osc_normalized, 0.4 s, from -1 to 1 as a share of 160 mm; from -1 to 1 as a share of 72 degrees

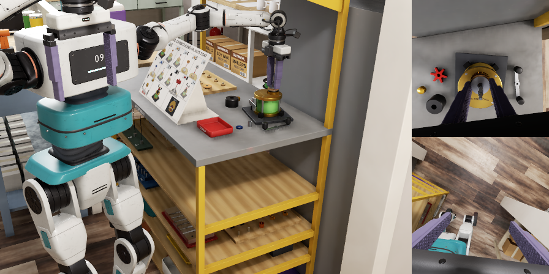R 385 -214 390, 0 0 -100, 0 -100 0, 128. L 263 730 135, 0 0 -100, 93 -36 0, 39. Base. Camera 1231 -768 727, -60 68 -43, 75 67 1

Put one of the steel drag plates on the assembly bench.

[0.000, 0.000, 0.000, 0.000, 0.000, 0.000, -1.00, 0.003, -0.002, 0.371, 0.000, 0.000, 0.000, 0.55, 0.000, 0.000, 0.000]
